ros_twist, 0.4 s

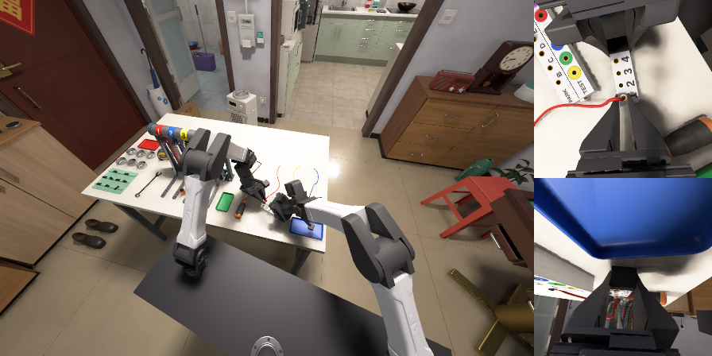R 386 133 14, 11 66 -74, -99 17 0, 30. L 406 212 49, -13 -45 -88, -96 27 0, 12. Camera 23 30 740, 57 25 -78, 40 -92 0

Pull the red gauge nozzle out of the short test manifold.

right_twist: {linear: {x: 0.000, y: 0.000, z: 0.000}, angular: {x: 0.00, y: 0.00, z: 0.00}}
right_gripper: {position: 0.020}
left_twist: {linear: {x: 0.001, y: 0.001, z: -0.005}, angular: {x: 0.00, y: 0.00, z: 0.00}}
left_gripper: {position: 0.000}
